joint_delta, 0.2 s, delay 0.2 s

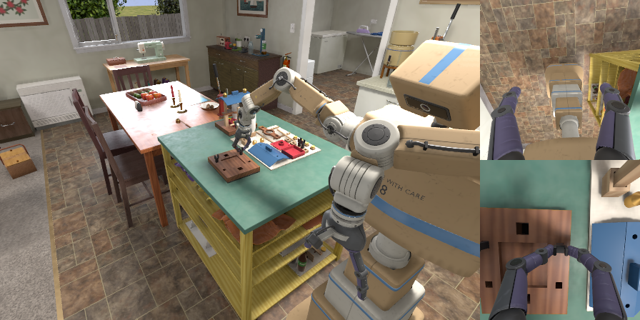R joints 1 114 -62 77 -30 21 -95, 120 -796 68, -2 -26 -96, -100 4 1, 16, tips 0 -16 145, 0 17 145. L joints 135 -12 -121 68 -70 54 -103, 408 41 264, 0 0 -100, 0 -100 0, 126, tips 0 75 146, 0 -74 147. Torso joints 483. Base. Camera 764 242 768, -44 -72 -53, -85 53 -2

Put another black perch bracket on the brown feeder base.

R502498497501502498501494t500499500i500501500 B500500500
